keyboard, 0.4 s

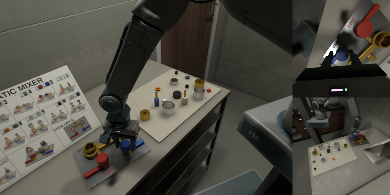R -117 516 374, -1 100 0, -97 -1 25, 52. Base. Camera 571, -5 62 78, 100 8 0

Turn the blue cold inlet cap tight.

> e2 x20
